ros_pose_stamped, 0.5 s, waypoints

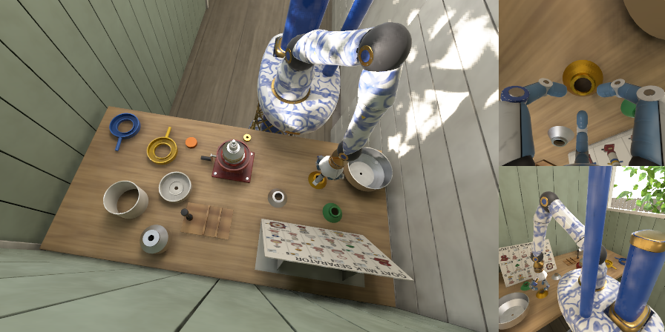R 348 197 55, -1 -1 -100, 92 39 -1, 49, tips 0 -33 133, 28 16 133, -28 17 133. Base. Camera 735 -108 942, -39 0 -92, -16 99 6
pose: {position: {x: 0.3477, y: 0.1966, z: 0.0546}, orientation: {x: -0.550, y: -0.835, z: 0.006, w: 0.000}}
gripper: {position: 0.0487}
thumb: {thumb_x: 0.0000, thumb_y: -0.0325, thumb_z: 0.1331}
index: {index_x: 0.0281, index_y: 0.0162, index_z: 0.1330}
middle: {middle_x: -0.0276, middle_y: 0.0166, middle_z: 0.1329}
base: {forward: 0.0000, left: 0.0000, turn_left: 0.000}

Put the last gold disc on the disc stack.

pose: {position: {x: 0.3474, y: 0.1991, z: 0.0182}, orientation: {x: -0.550, y: -0.835, z: 0.002, w: -0.001}}
gripper: {position: 0.0489}
thumb: {thumb_x: 0.0000, thumb_y: -0.0319, thumb_z: 0.1332}
index: {index_x: 0.0283, index_y: 0.0164, index_z: 0.1334}
middle: {middle_x: -0.0274, middle_y: 0.0174, middle_z: 0.1330}
base: {forward: 0.0001, left: 0.0003, turn_left: 0.000}
